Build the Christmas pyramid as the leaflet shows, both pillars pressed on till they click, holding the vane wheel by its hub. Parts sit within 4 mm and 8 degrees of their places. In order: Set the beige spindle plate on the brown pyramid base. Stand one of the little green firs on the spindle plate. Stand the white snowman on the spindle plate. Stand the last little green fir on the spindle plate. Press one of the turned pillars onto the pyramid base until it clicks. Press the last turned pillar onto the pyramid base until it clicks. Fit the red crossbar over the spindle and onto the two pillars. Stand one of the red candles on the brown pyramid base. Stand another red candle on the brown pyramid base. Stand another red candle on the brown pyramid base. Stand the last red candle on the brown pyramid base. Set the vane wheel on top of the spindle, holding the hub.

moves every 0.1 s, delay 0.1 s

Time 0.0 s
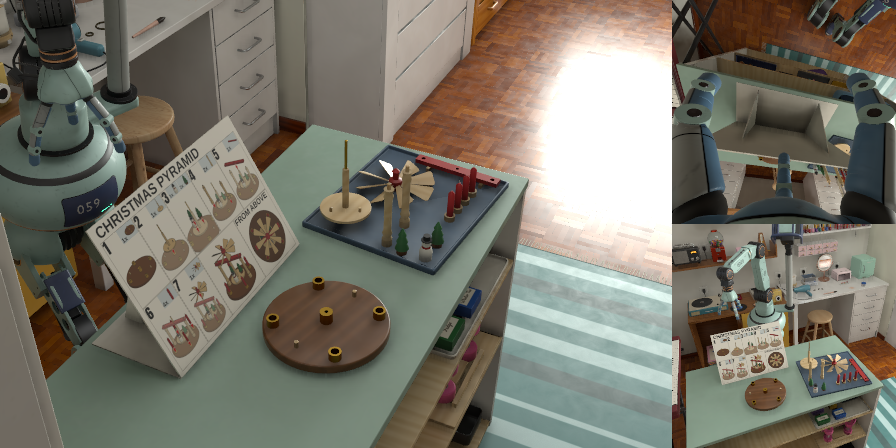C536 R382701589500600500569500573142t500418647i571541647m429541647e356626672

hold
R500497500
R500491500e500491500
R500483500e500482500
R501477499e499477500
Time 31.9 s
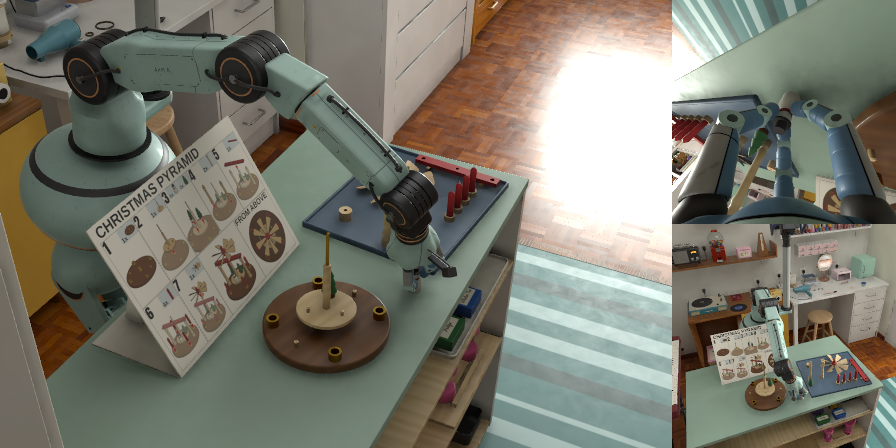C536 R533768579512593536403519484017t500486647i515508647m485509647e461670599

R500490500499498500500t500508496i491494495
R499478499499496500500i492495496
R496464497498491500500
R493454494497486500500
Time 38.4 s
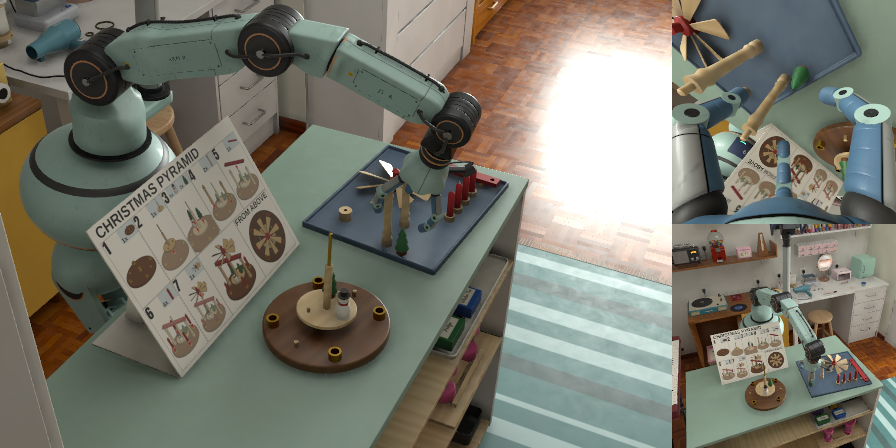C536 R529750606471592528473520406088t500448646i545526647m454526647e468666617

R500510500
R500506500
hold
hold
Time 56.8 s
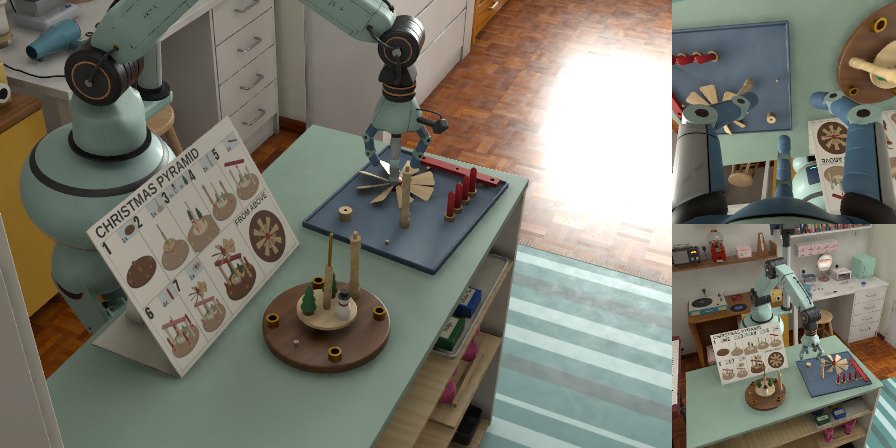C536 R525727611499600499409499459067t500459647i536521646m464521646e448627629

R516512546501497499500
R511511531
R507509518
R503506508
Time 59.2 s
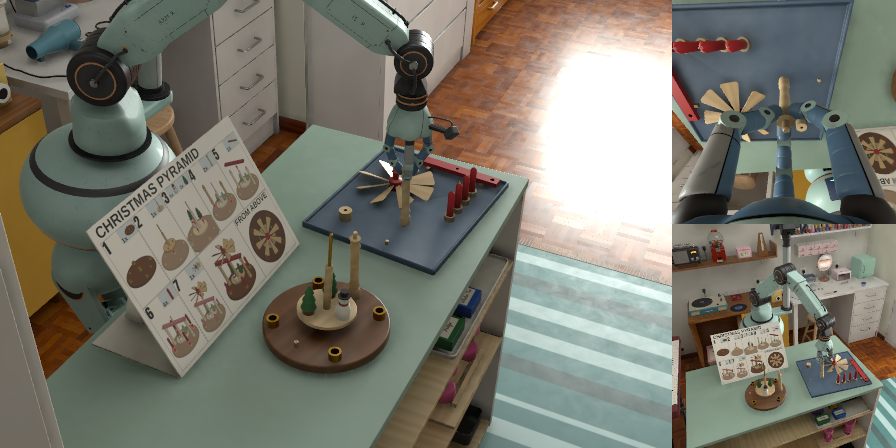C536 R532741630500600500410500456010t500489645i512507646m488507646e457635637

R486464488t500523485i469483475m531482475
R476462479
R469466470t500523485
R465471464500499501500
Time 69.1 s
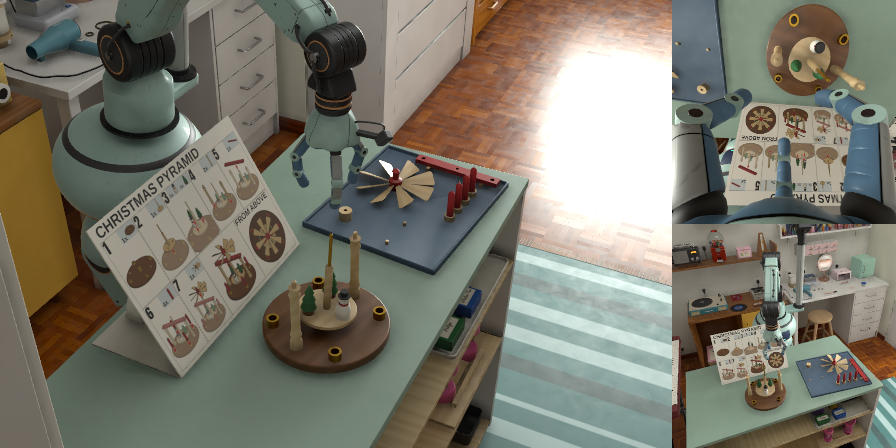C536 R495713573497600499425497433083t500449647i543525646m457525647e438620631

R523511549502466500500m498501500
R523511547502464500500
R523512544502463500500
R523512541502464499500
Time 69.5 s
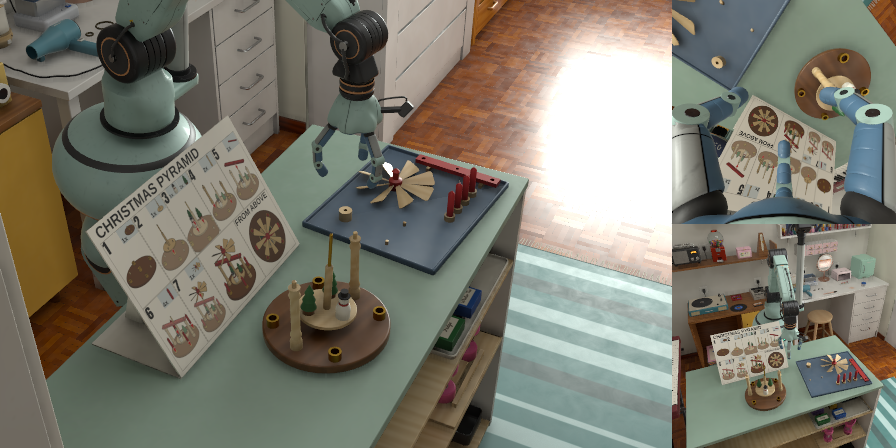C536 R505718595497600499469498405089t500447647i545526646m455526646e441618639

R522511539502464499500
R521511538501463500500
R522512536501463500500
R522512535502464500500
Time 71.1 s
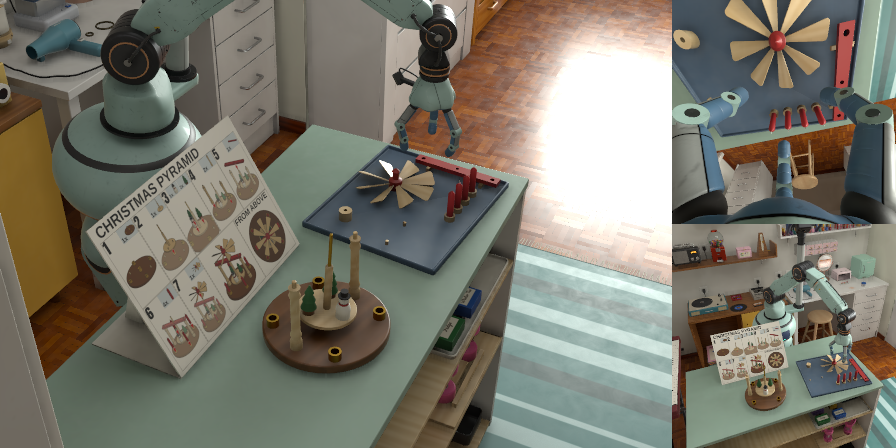C536 R546742658499600500593501536089t500447647i546526646m454526646e469636661

R530526538500466499500
R529529536500470499500
R526531531501475499500
R521531524501481499500
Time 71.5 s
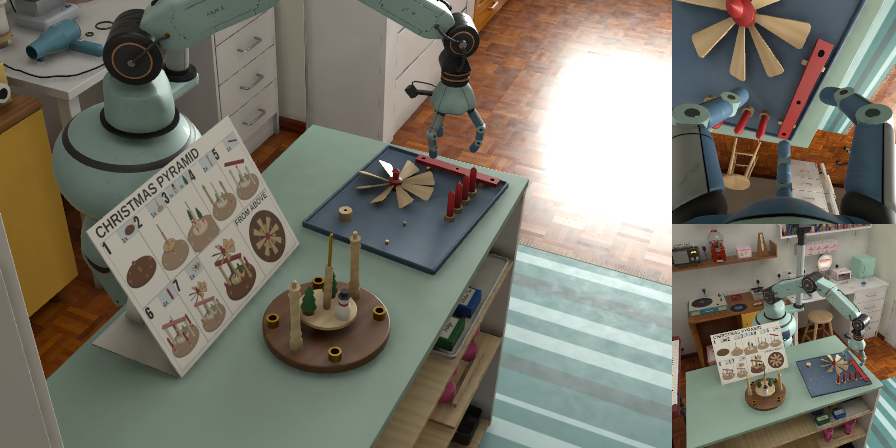C536 R559754674499600500566501576089t500447647i546526646m454526646e480652669

R513525515500488499500
R506517506500494499500
R502508502500497499500
R501505500
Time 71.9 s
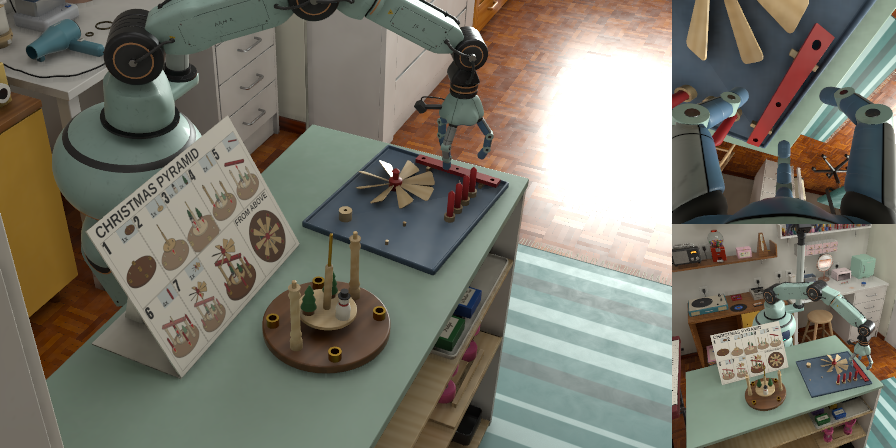C536 R564763679500600500552500585089t500447647i546526646m454526647e485664673

R501502500
hold
hold
R502508499t500506500i495497500m505497500
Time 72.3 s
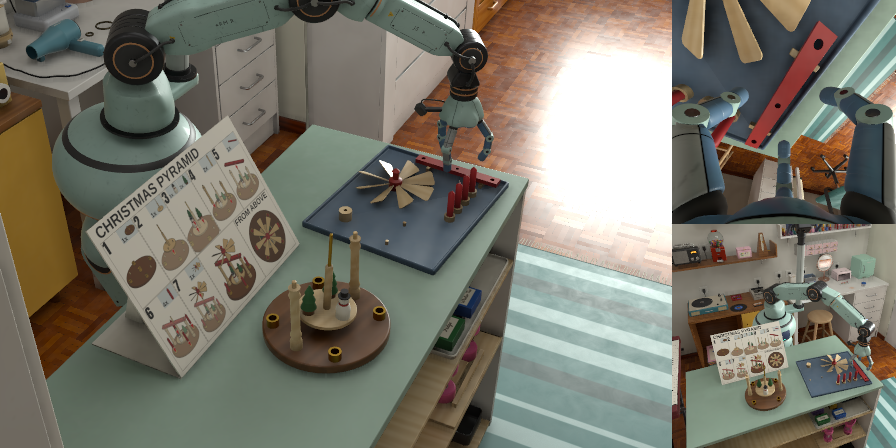C536 R564764679500600500552500586089t500447647i546526646m454526646e485665674

R503515498500501500500t500512500i490494500m510494500
R503515498t500512500i490494500m510494500
R501511499t500512500i490494500m510494500
R500508500t500512500i490494500m510494500
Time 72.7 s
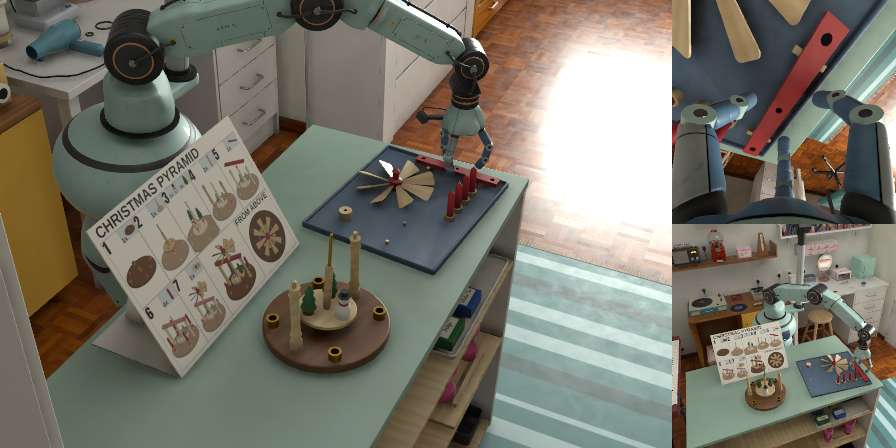C536 R565770679500600500552500585066t500460647i536521647m464521647e487670673

R500505500t500512500i490494500m510494500
Rt500513500i490494500m510494500
Rt500506500i490494500m510494500
Rt500506500i496498500m504498500
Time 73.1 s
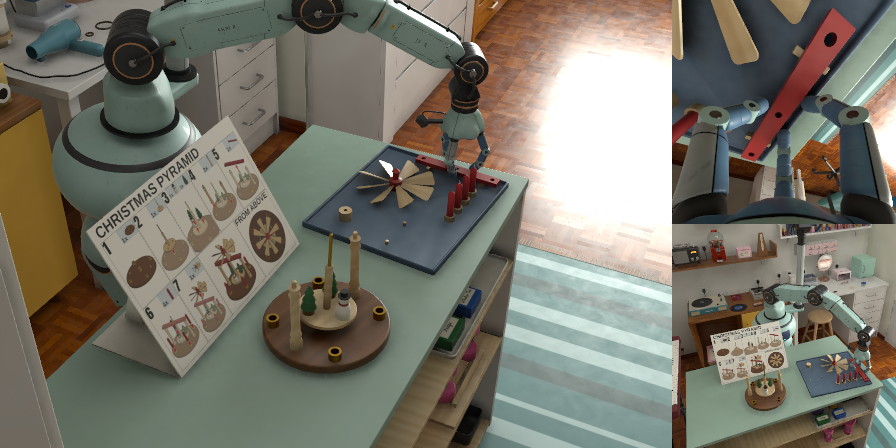C536 R565771679500600500552500585042t500473647i526515647m474515647e487671673

Ri495497500m505497500
Rt500505498i497498498m503498498
Rt500508497i492495496m508495496
R500498500t500510496i489493495m511493495
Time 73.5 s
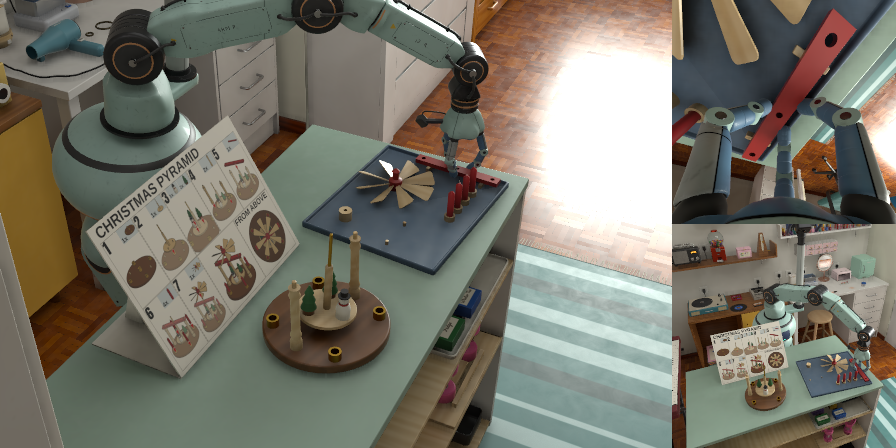C536 R565771679500600500552500585033t500476647i521513646m479513646e487671673

R500489499t500510496i492493496m509493496
R499478498t500512496m505493498
R496465492i498493499m501493499
R492456486500501501500t500511496i496495498m503495498
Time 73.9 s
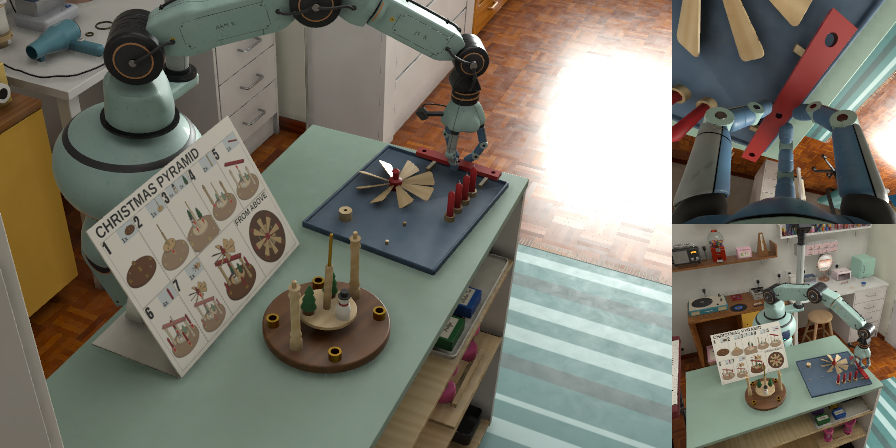C536 R565765678500600500552500585024t500476647i514511644m486511644e486668673

R488455477500505501500t500509496i498495498m502495498
R485458470500509500500t500507497i500497499m500497499
R482462464500512500500t500505498i503498501m497498501
R480466460500514501500i504498501
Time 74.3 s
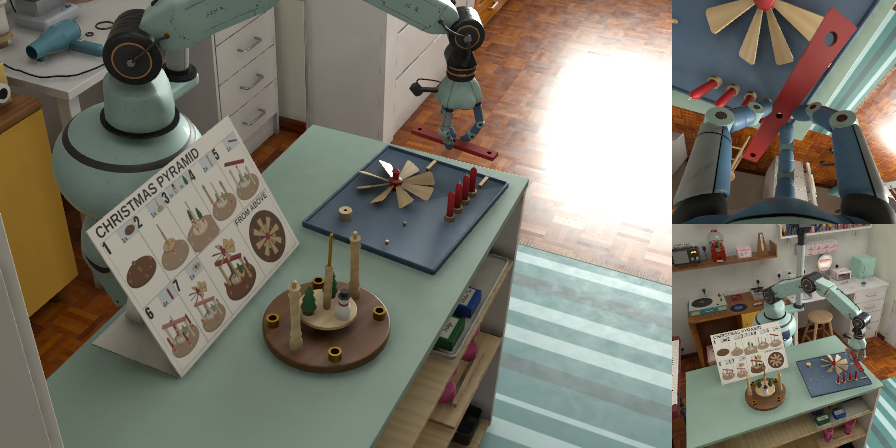C536 R558744665501600500562500578024t500476647i514512644m486512644e477648666

R478471457500515501500t500506498i501497500m499497500
R477475456500517501500
R476478454500519501500
R476480453500520501500
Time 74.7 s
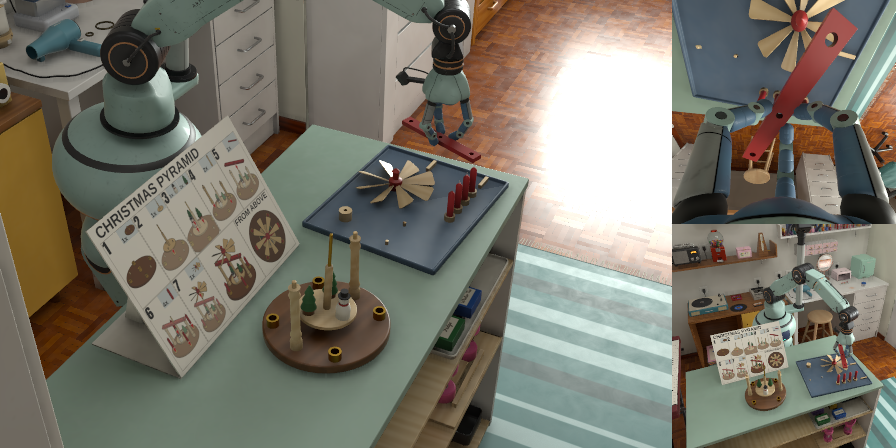C536 R550733648500600500578500563026t500476647i515512644m485512645e471638659

R475482452500521500500
R475484452499522500500
R474486451499522501500
R474487452500523501500
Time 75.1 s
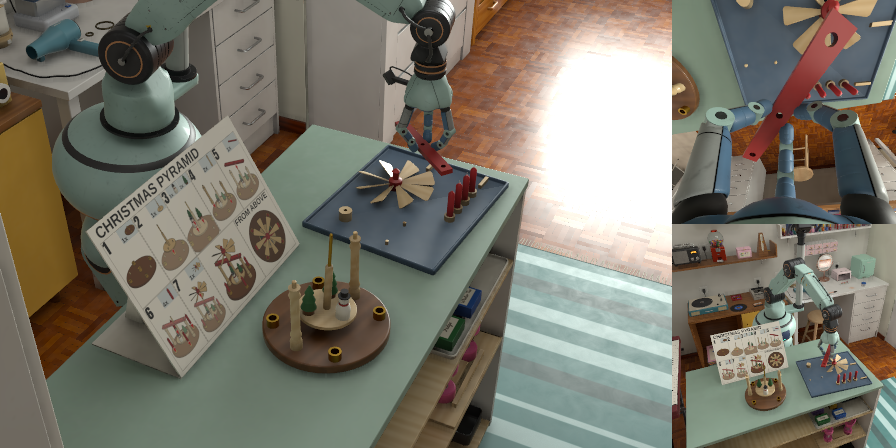C536 R537725624500600500595500531026t500476647i515512644m485512645e460629649

R474489452500523501500
R474490452499522501500
R473491451499522500500
R473491451500523500500
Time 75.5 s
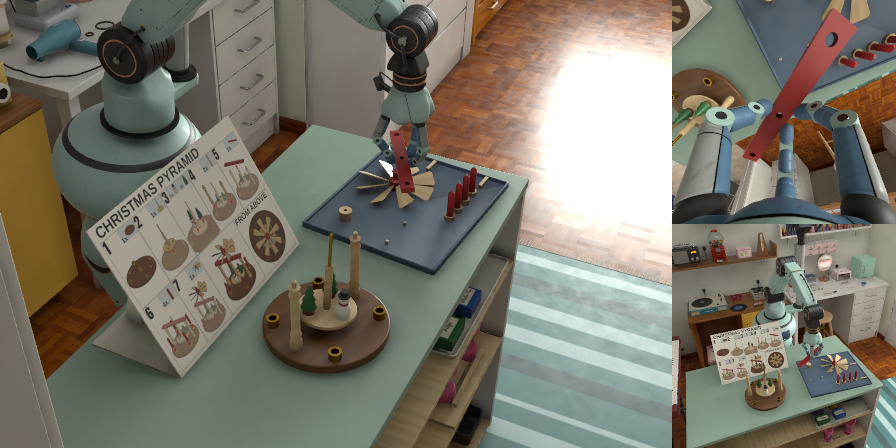C536 R525720603500600500600500496026t500476647i515512644m485512645e453626641

R473493452500522501500
R472495451499520501500
R472495451499519500500
R471495451500518500500
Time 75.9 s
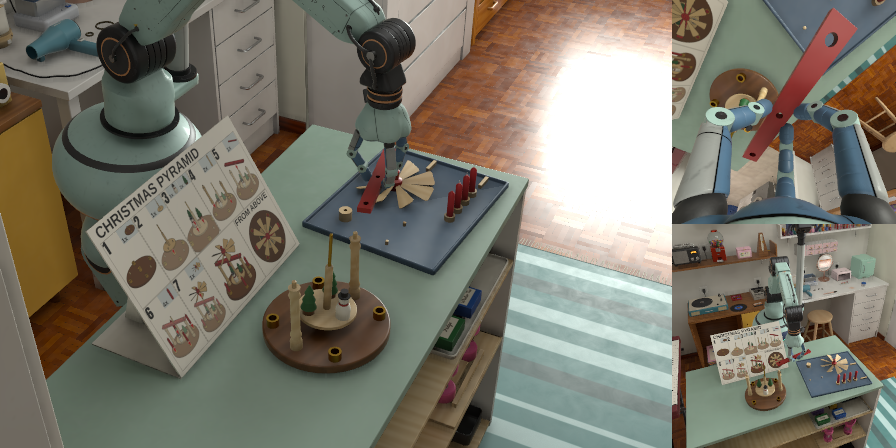C536 R514718584500600500595500469026t500476647i515512644m485512645e449626634

R471497452500516500500
R472499453499515500500
R473501457499512501500
R475503462499509501500
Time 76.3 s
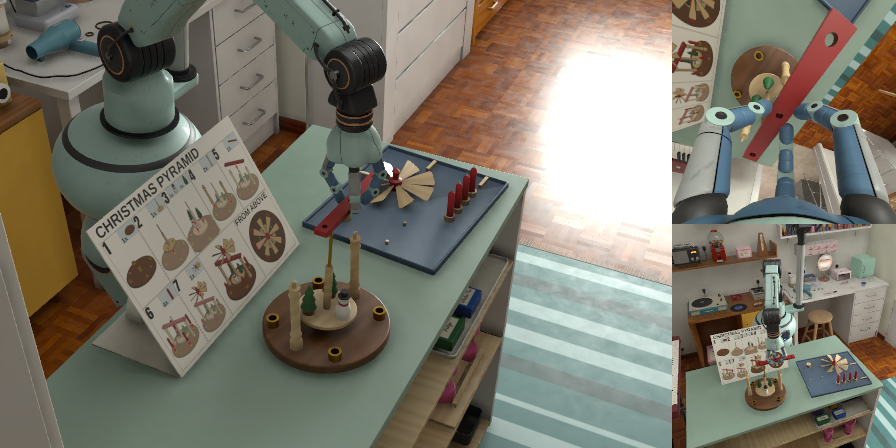C536 R502717563500600500585500447026t500476647i515512644m485512645e445628625

R482504473499506500500
R490505485500503500500
R496504494
R499504498
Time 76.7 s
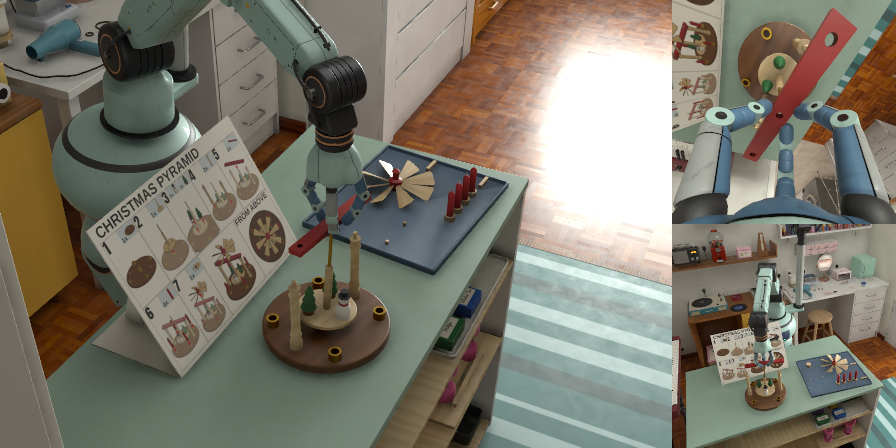C536 R495719553500600501580500440026t500476647i515512644m485512645e442631618

hold
R500501500
hold
hold
R501504499500501502500
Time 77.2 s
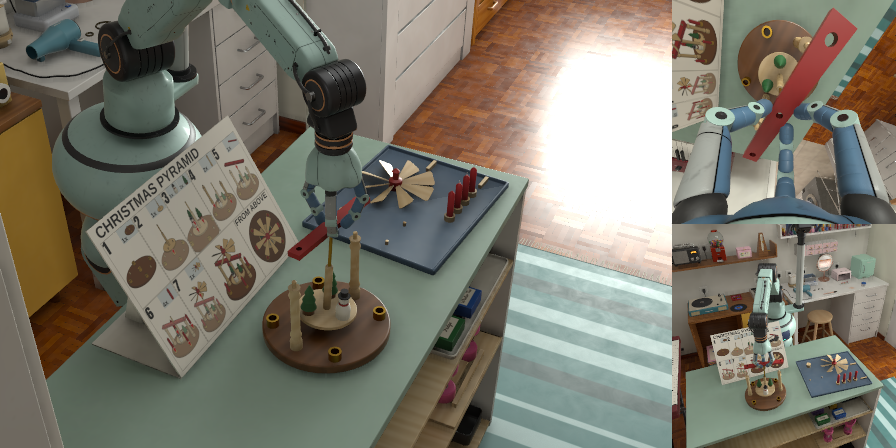C536 R495720553500600500580500441026t500476647i515512644m485512645e443631618

R501508498500502503500
R501510499501502502500
R500510500
R497513499
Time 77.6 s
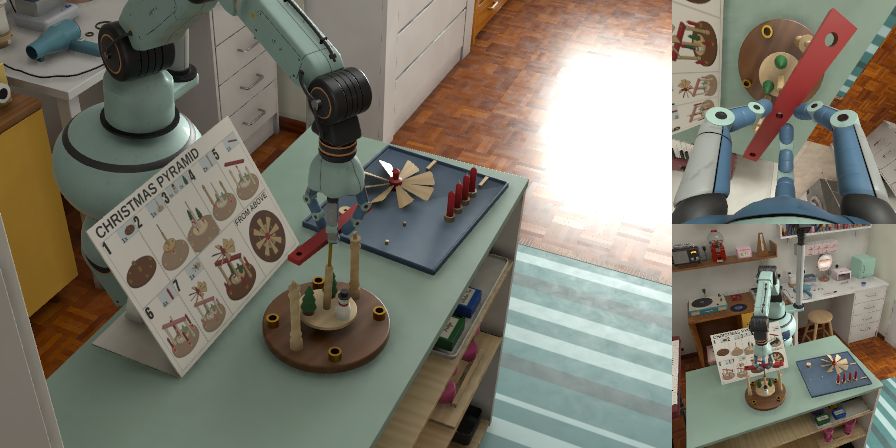C536 R495723553497600501579503439026t500476647i515512644m485512645e444634617

R495515498
R495515497
R495513498
R497509499
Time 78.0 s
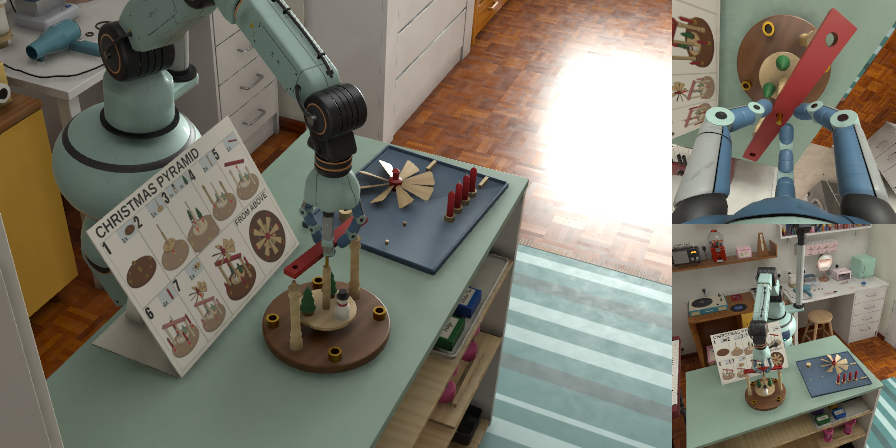C536 R493729552497600501579503439026t500476647i515512644m485512645e444635615

R499505500
R500502500
hold
hold
R500504500
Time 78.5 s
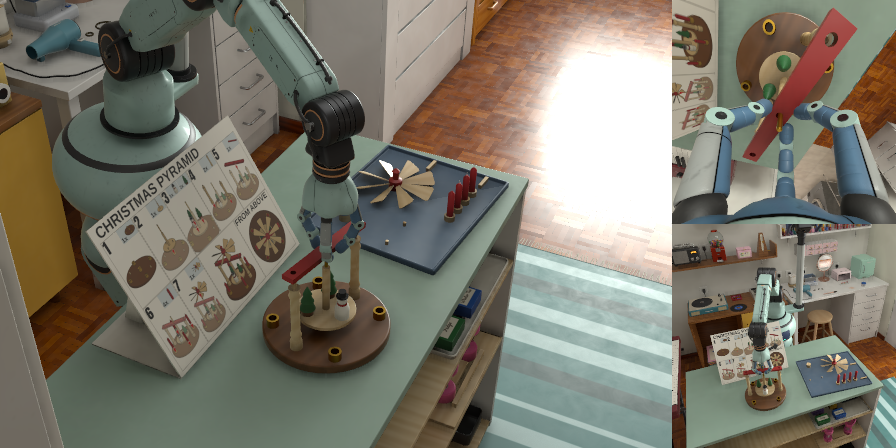C536 R492731552497600501579503439026t500476647i515512644m485512645e444636615

R501509500500499500500
R501511500
R500510500
R500508500
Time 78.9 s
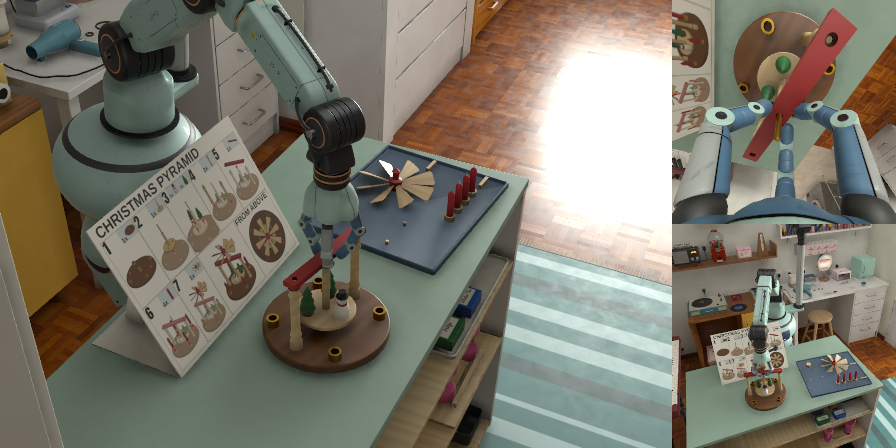C536 R493735552497600501579503439026t500476647i515512644m485512645e445637614

R500505500
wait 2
Rt500504499i500497500m499497500
R500500500t500502500i500499500m500499500
Rt500499500i501501500m499501500
R500498500t500497500i503502500m497502500
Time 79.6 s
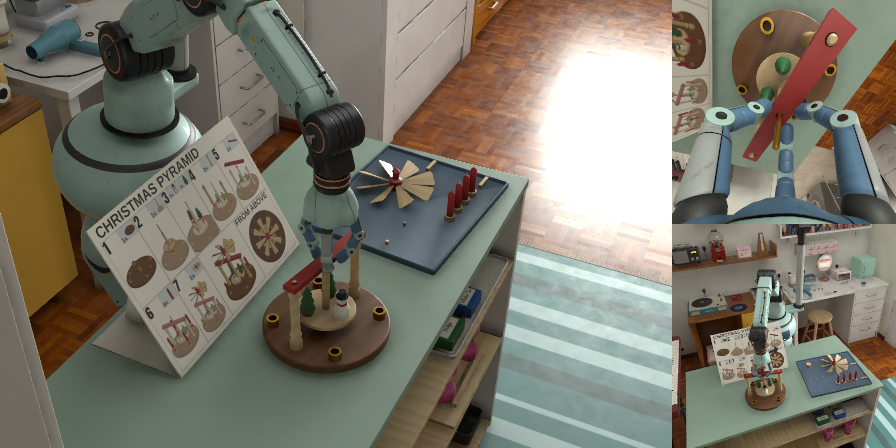C536 R493737552497600501579503439026t500476647i515513645m485513645e445638613

R500489500t500495499i505502500m495502500
R502480501t500484499i516507501m484507501
R509477507t500487500i515506502m485506502
R520480515500501500500t500491500i513504502m487505502
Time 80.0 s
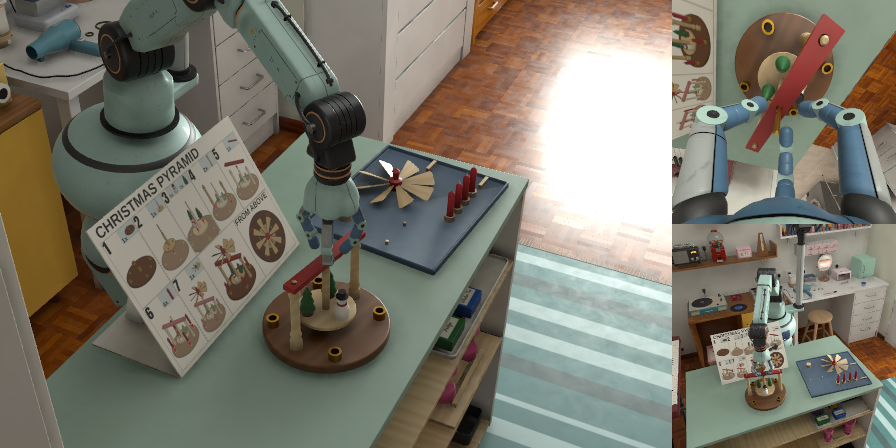C536 R493731552497600501579503439045t500466647i524517645m476517645e445636614

R532488526m493502501
R540496535500502500500
R542502540500503500500
R542505542500503499500
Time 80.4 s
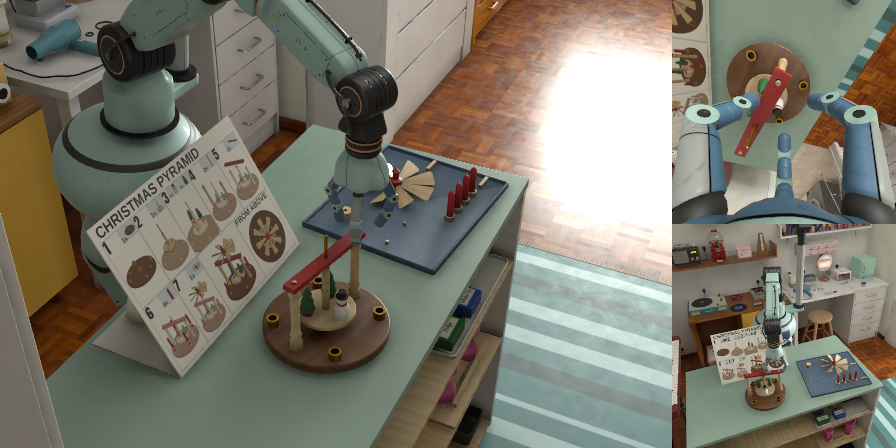C536 R508727564497600501578503437061t500461647i533519647m467520647e449635620

R540507543500503499500
R538508544500503499500
R537510545500503499500
R535510545500503499500
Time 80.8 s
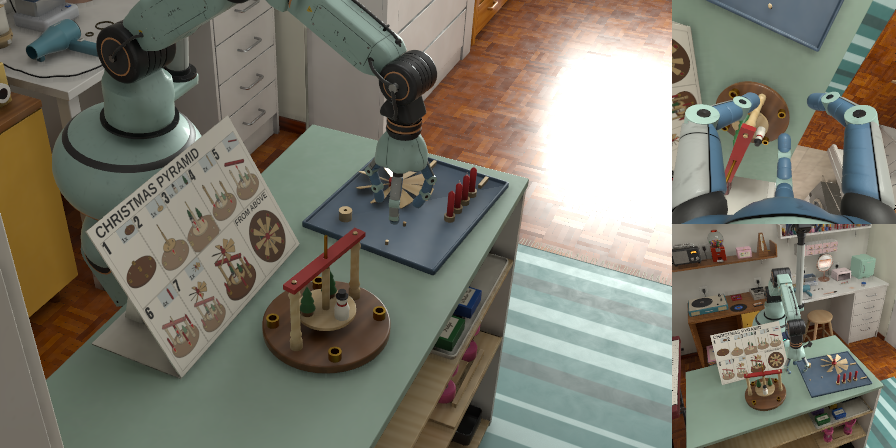C536 R525730583497600500575502434062t500461647i533519647m467520647e458637628

R534511547500504499500
R533512548500504499500
R531513548500503499500
R530514548500503498500
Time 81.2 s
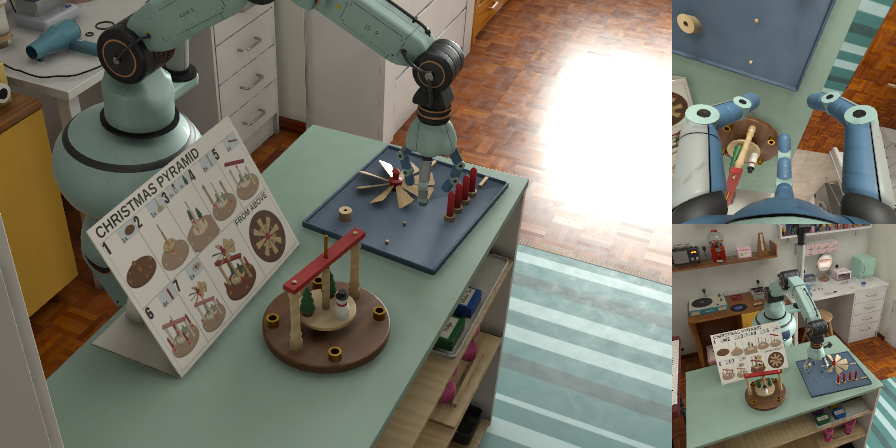C536 R540735604498600500571501430062t500461647i533519647m467520647e466641637

R528515549500503498500
R526517549500503499500
R523521546
R518524539500501499500
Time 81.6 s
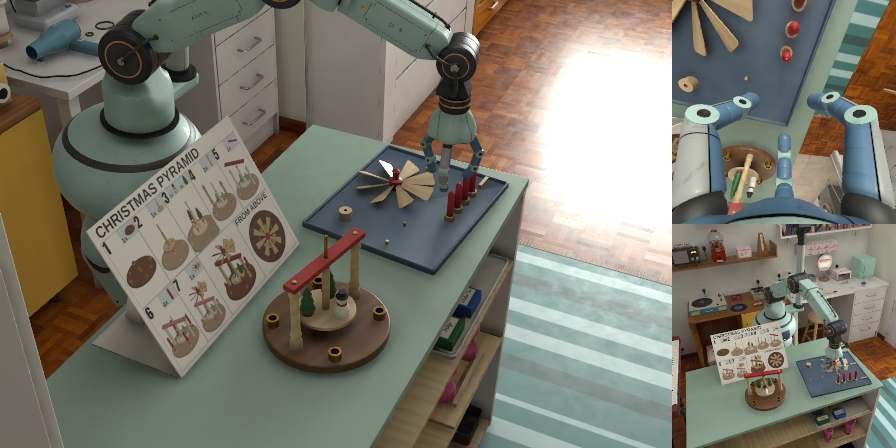C536 R552742625499600500568500427062t500461647i533519647m467520647e473647646

R511520525500501499500
R506515513
R502509504
R500505501
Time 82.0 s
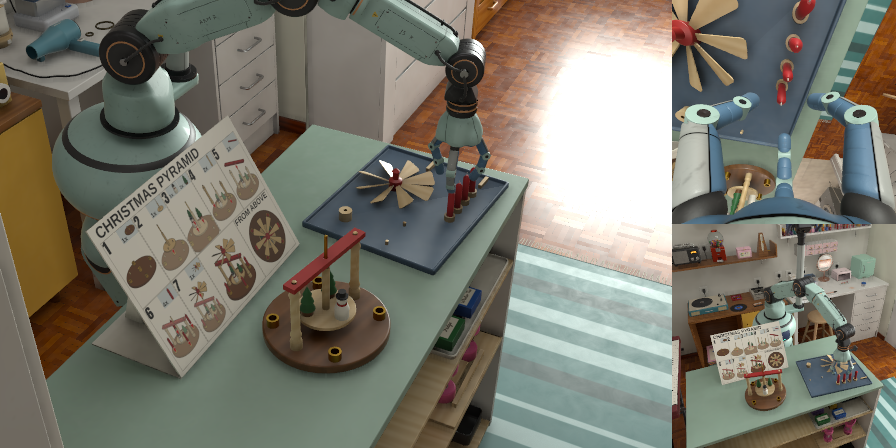C536 R557750635500600499567500426062t500461647i533519647m467520647e478653651

hold
R500501500
hold
hold
R498511499501501500500t500512500i489494500m510494500
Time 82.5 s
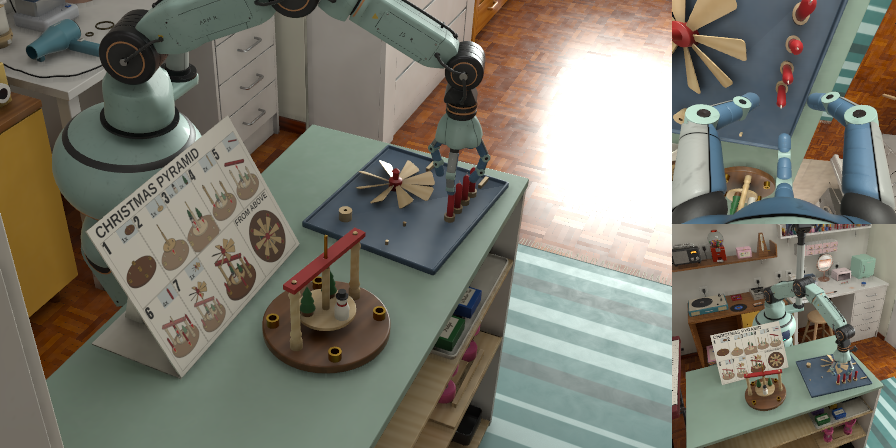C536 R557751635500600500567499426062t500461647i533519647m467520647e478653652

R497521499
R498523500t500512500i489494500m510493500
R499518500t500512500i489493500m511493500
R500512500t500512500i489494500m511494500
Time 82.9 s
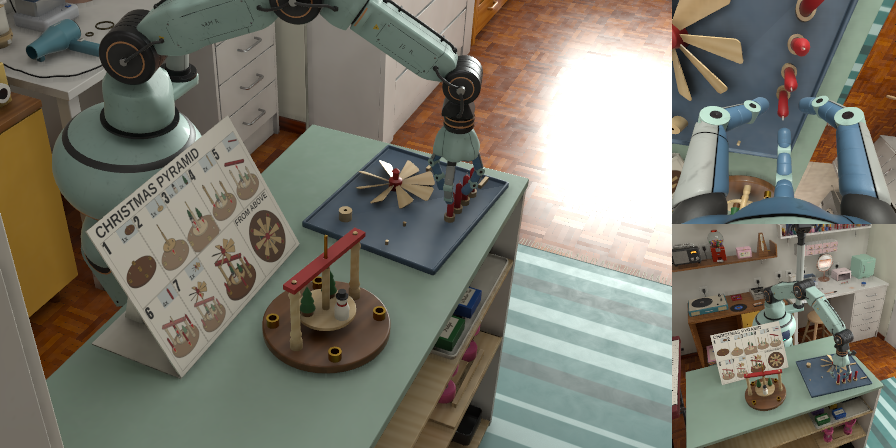C536 R556760635500600500567500425035t500475647i521513647m477513647e480657651

R500506500t500512500i489493500m511494500
Rt500502499i496498498m503498498
Rt500506497i492495496m508495496
Rt500502499i498499499m502499499
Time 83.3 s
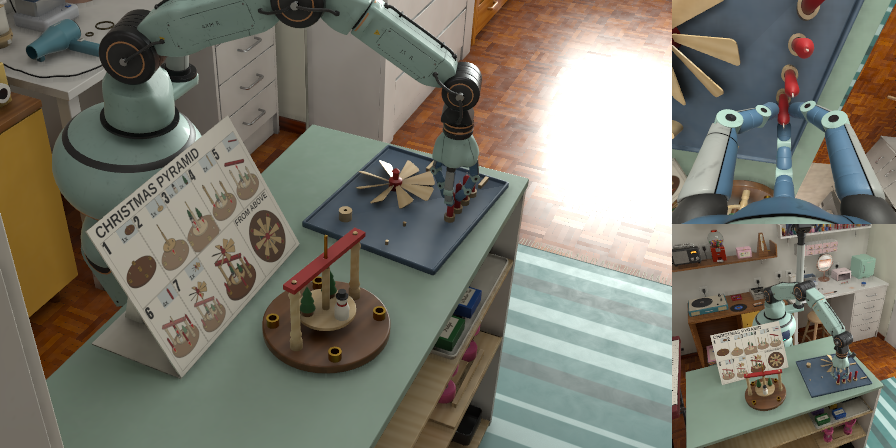C536 R556761635500600500567500425015t500484646i513507646m486508646e480658651

Rt500506499i493496498m507496498
Rt500509497i490494495m510494495
Rt500510495i487492492m513492493
R500499500t500510495i488493493
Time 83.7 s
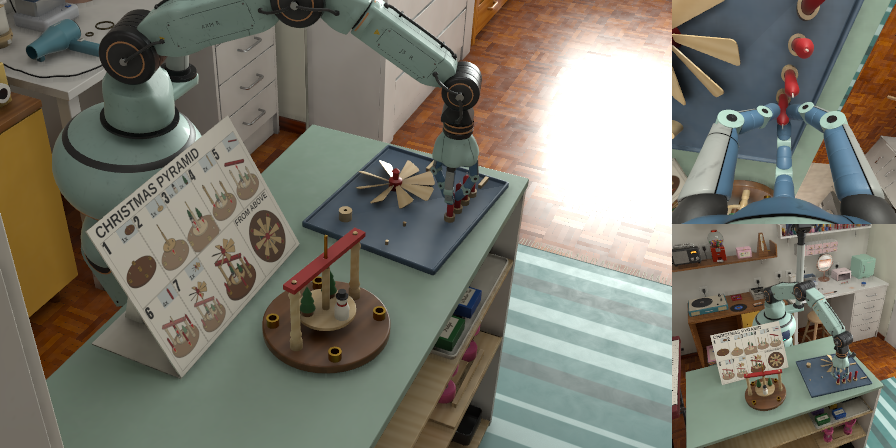C536 R556761635500600500567500425009t500487646i510506646m489507645e480658651

R500492500
R498485499
R491483495
R481486489
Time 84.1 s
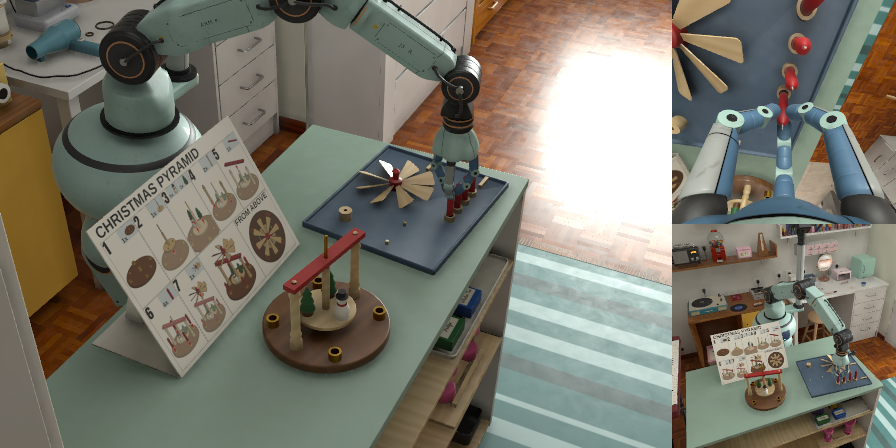C536 R555757635500600500567500425009t500487646i510505645m489507645e479656651

R468489481
R458492474
R455493470
R455494467
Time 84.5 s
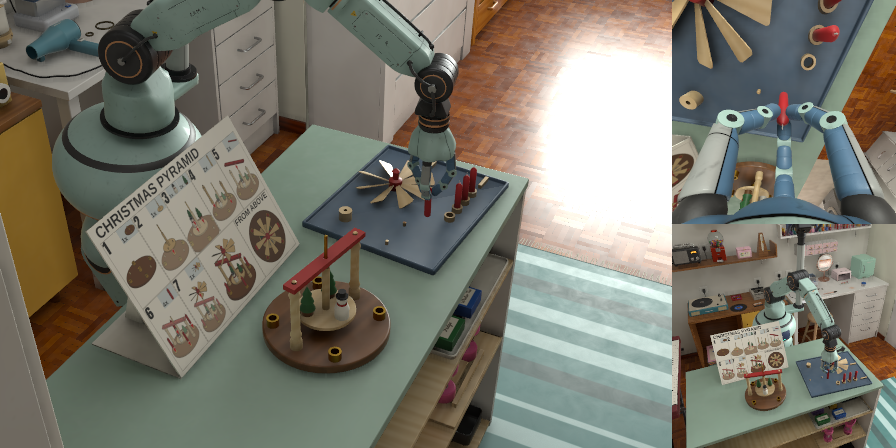C536 R541753626501600500567500425008t500487646i509505645m489507645e472644647

R456496466
R457496466499500501500
R457496464
R459497464
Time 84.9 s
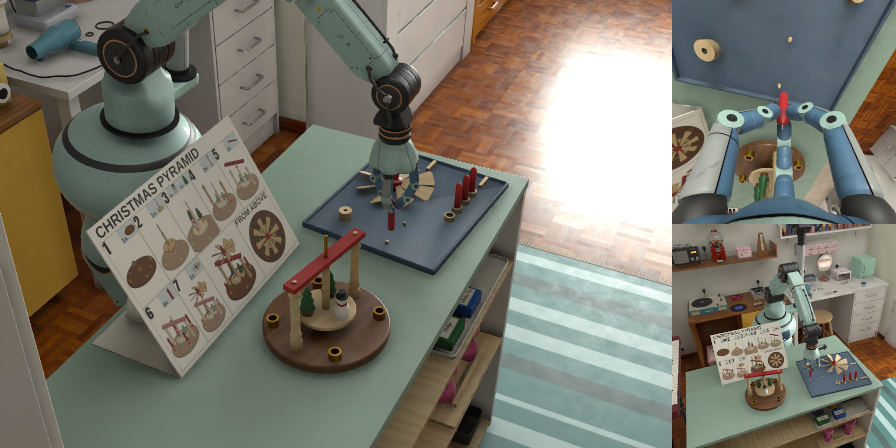C536 R521751611501600500567499425008t500487646i509505645m489507645e461633640

R460497463499499501500
R461496462
R461497461
R462498460
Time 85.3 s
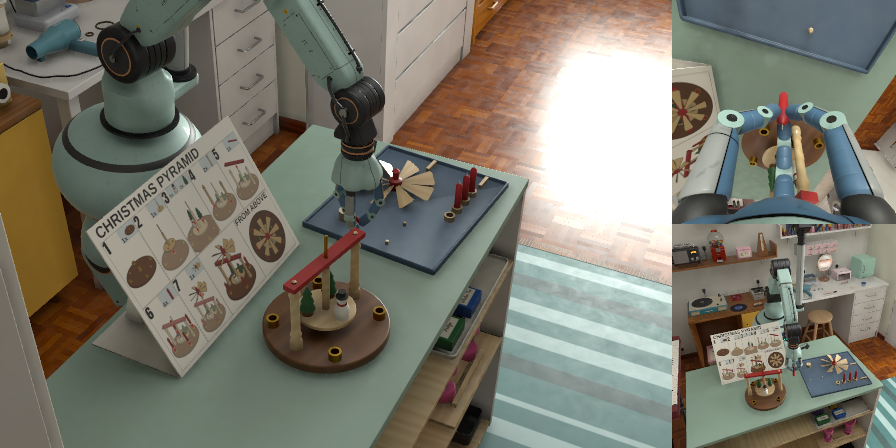C536 R503749594500600499567499426008t500487646i509505645m489507645e452628634

R466500463
R472502468
R481504478
R490504486
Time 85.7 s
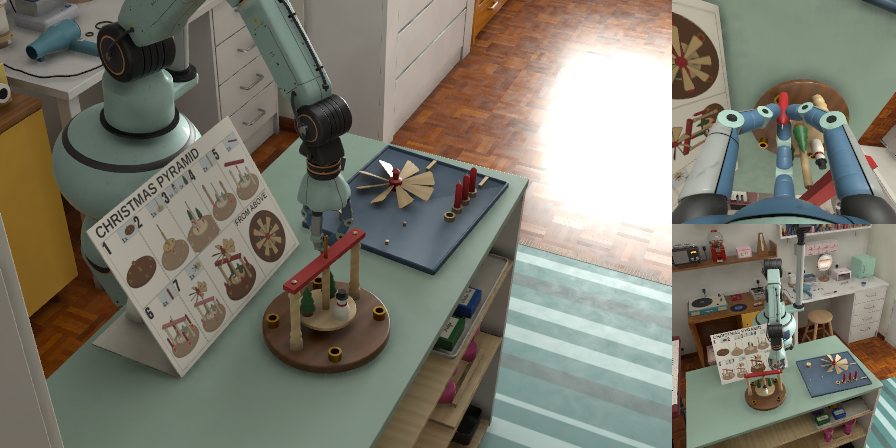C536 R489750578500600499567499426008t500487646i509505645m489507645e445627625

R496504493
R498503498
R499502500
R500501500499500500500
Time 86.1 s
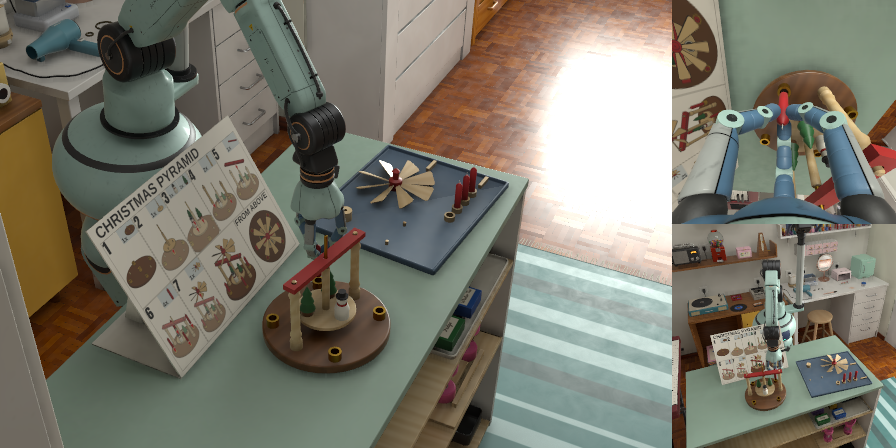C536 R487751577500600499567499426008t500487646i509505645m489507645e445628624

hold
hold
R501503500501500501500
R502506500501500502500
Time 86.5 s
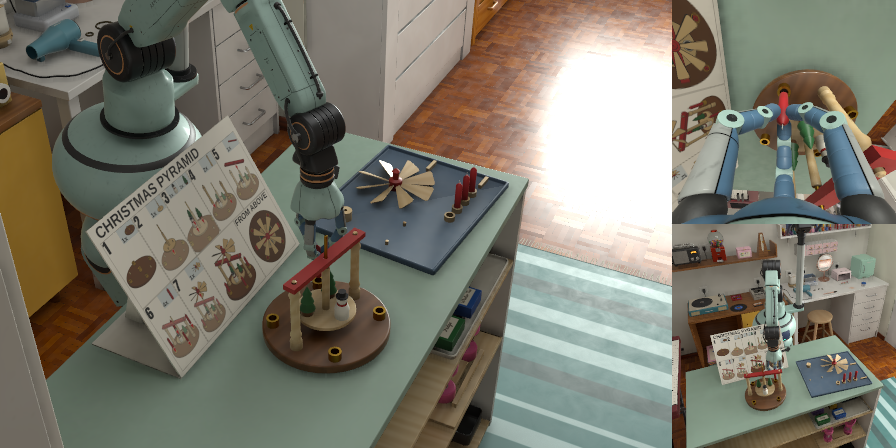C536 R488751577500600498567499426008t500487646i509505645m489507645e445628624

R502509500
R501510500
R500509499
R500508499
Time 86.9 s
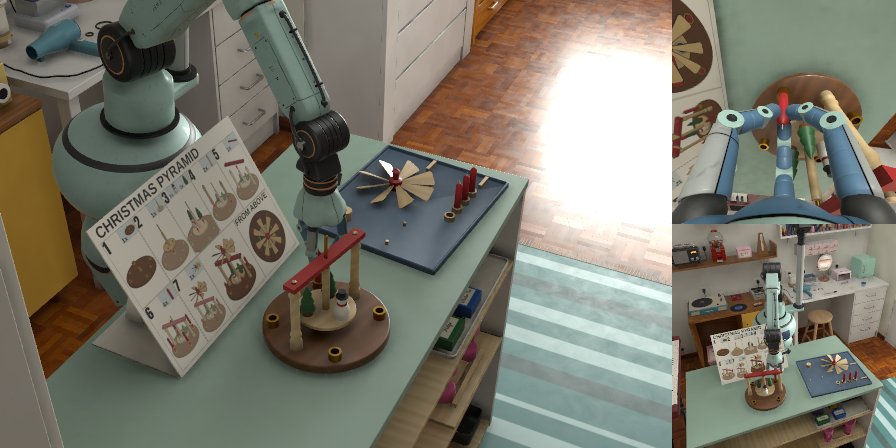C536 R488755577498600499567501426008t500487646i509505645m489507645e447631623

R500507500
R500505501
hold
hold
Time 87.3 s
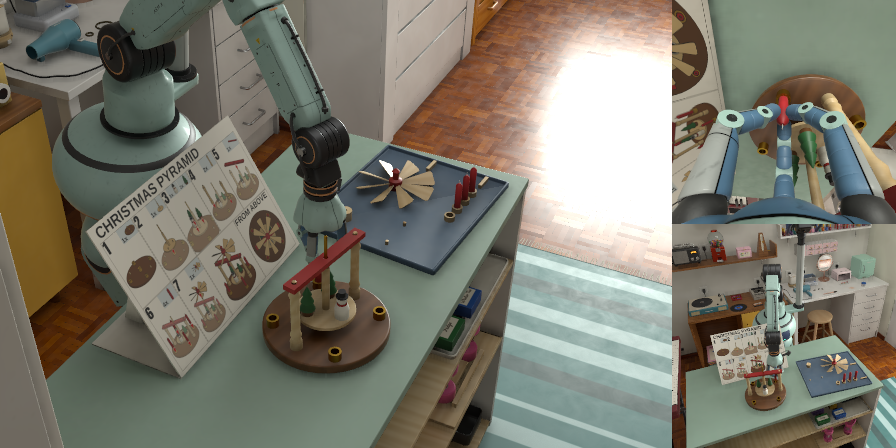C536 R488758577498600499567501426008t500487646i509505645m489507645e448632622

hold
Rt500505498i494497497m506496497
R500499499t500501500i499500500m501500500
Rt500498500i502501500m498501500
R500498500t500496500i504502500m496502500
R500489500t500489500i511506500m491505500
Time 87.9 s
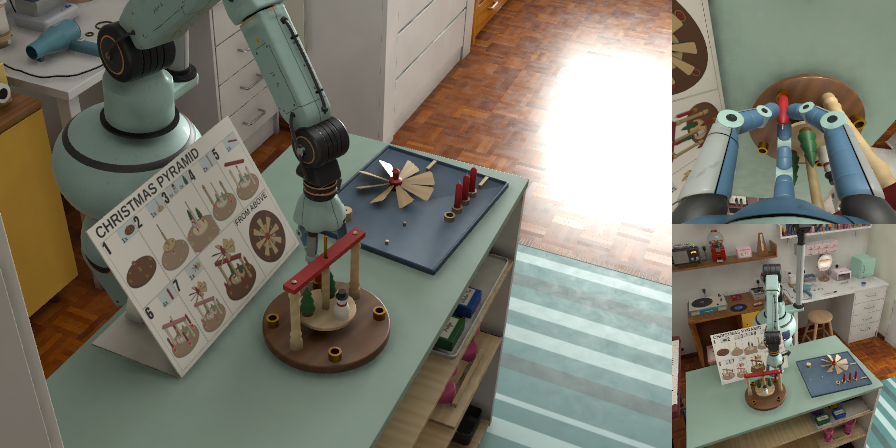C536 R488757576498600499567501426012t500485646i511506646m487508646e447632622

R500480501t500476500i522512500m479512500
R502475504i520512501m481511501
R506475508501501500500t500486500
R516481519501502500500
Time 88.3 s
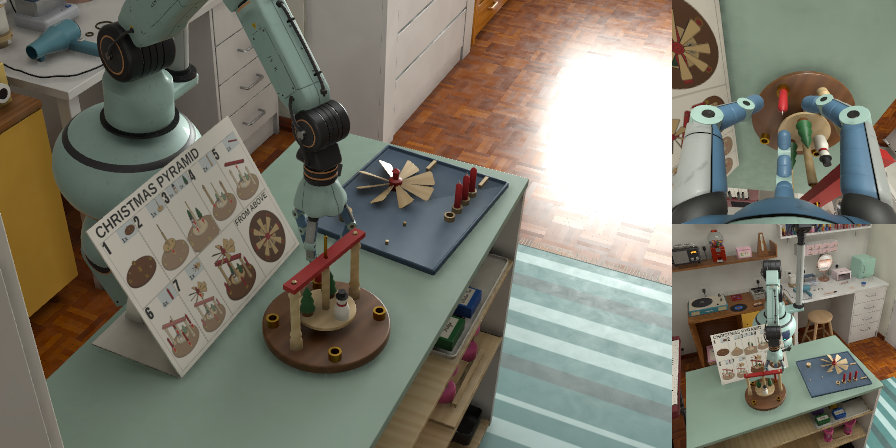C536 R489747578498600499567501426058t500462646i531518646m468519646e445627626

R527488531500503500500m498501500
R534495538500504500500
R537498540500505500500
R539500541501506500500
